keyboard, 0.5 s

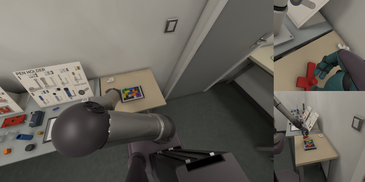R -205 670 338, 0 100 0, -59 0 80, 19, tips 15 31 124, 24 65 125, 6 65 125, -10 40 65, -22 39 59. Camera 714, 0 85 52, 100 0 0

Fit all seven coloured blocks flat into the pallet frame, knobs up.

> f11 s1 x12 thumb 0 7 0 index 0 -6 0 middle -1 -5 0
